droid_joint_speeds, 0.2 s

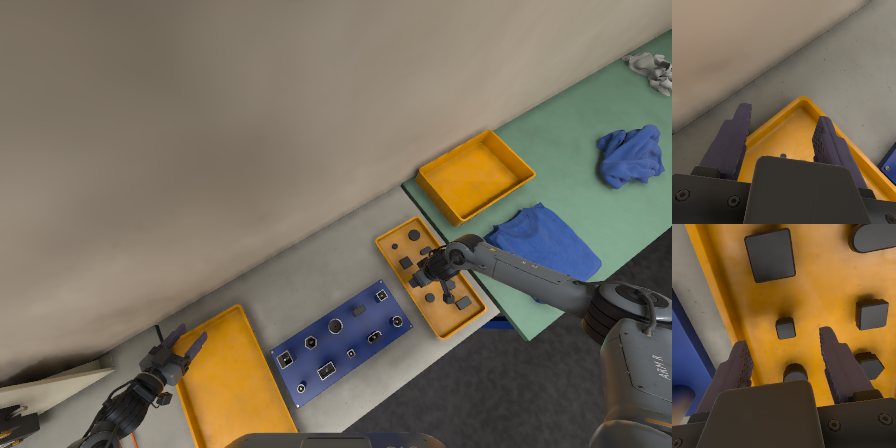R joints 46 46 -93 84 -50 -25 89, 368 -293 65, -1 0 -100, 51 -86 0, 64. L joints -66 64 -14 108 30 9 44, 194 405 170, 75 -25 -62, -31 -95 0, 59. Torso joints 664. Base. Head 0 69. Camera 216 0 971, 36 0 -93, 0 -100 0

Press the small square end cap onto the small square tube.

[0.00, 0.00, 0.00, 0.00, 0.00, 0.00, 0.00, 0.32, 0.00, 0.00, 0.00, 0.00, 0.00, 0.00, 0.00, 0.38, 0.000, 0.000, 0.000, 0.00, 0.00, 0.00]
